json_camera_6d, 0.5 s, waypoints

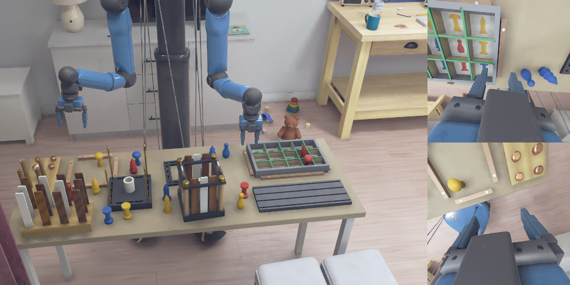R -605 -81 1894, -8 85 52, -100 -5 -7, 94. L 154 -5 1907, -1 80 59, -100 1 -3, 48. Base. Camera 1226, 1 -81 -59
{"right": {"position": [-0.605, -0.081, 1.894], "rotation": [0.031, 0.524, -0.851, -0.996, -0.052, -0.068], "gripper": 0.094}, "left": {"position": [0.154, -0.005, 1.907], "rotation": [0.028, 0.594, -0.804, -1.000, 0.010, -0.027], "gripper": 0.048}, "base": [0.000, 0.000, 0.000]}

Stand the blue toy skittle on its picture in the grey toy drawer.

{"right": {"position": [-0.605, -0.081, 1.894], "rotation": [0.031, 0.524, -0.851, -0.996, -0.051, -0.068], "gripper": 0.094}, "left": {"position": [0.057, -0.013, 1.929], "rotation": [0.028, 0.594, -0.804, -1.000, 0.005, -0.031], "gripper": 0.048}, "base": [0.000, 0.000, 0.000]}
